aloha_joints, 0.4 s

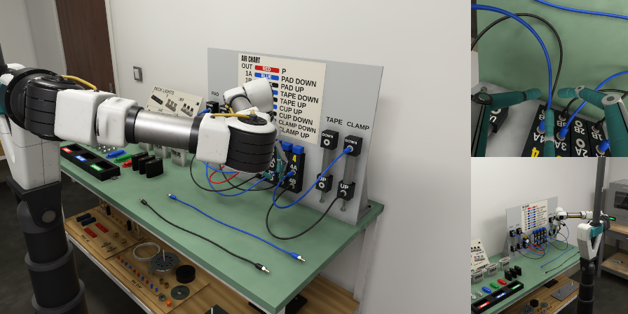R joints 76 56 -80 109 67 -84 -26, 632 -309 171, 28 -7 -96, 20 98 -1, 30, tips 0 -21 200, 18 11 200, -19 11 199. Torso joints 494. Base. Camera -223 -933 668, 67 63 -38, 69 -72 1
[1.332, 0.984, -1.398, 1.909, 1.162, -1.473, -0.450, 0.17, 0.000, -0.021, 0.200, 0.018, 0.011, 0.200, -0.019, 0.011, 0.199, 0.494, 0.000, 0.000, 0.000]

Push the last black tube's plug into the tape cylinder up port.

[1.273, 1.108, -1.439, 2.131, 1.025, -1.547, 0.004, 0.17, 0.000, -0.022, 0.200, 0.018, 0.011, 0.200, -0.019, 0.011, 0.200, 0.493, 0.000, 0.000, 0.000]
